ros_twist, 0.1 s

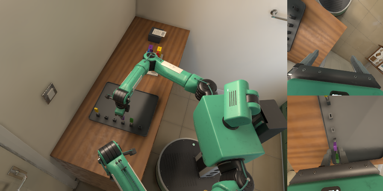R 565 -220 964, -1 0 -100, -37 -93 1, 27. L 618 118 1092, 0 0 -100, 0 100 0, 110. Base. Camera 558 349 2052, -11 -54 -84, -99 11 6

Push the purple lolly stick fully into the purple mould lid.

right_twist: {linear: {x: -0.004, y: -0.007, z: -0.119}, angular: {x: 0.08, y: -0.04, z: -0.17}}
right_gripper: {position: 0.027}
left_twist: {linear: {x: 0.000, y: 0.000, z: 0.000}, angular: {x: 0.00, y: 0.00, z: 0.00}}
left_gripper: {position: 0.110}
cmd_vel: {linear: {x: 0.000, y: 0.000}, angular: {z: 0.00}}
